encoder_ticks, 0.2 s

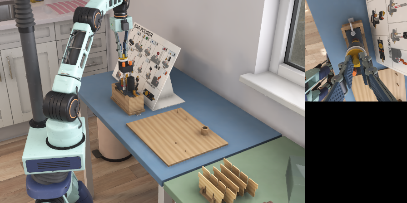R joints -64 39 3 55 -3 87 -48, 291 540 268, 2 -3 -100, 91 41 1, 15. Torso joints 409. Base. Camera 188 -1323 1001, 12 87 -48, 99 -13 1
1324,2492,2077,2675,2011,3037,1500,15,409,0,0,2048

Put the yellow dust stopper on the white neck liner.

1325,2495,2077,2676,2011,3038,1499,7,409,0,0,2048
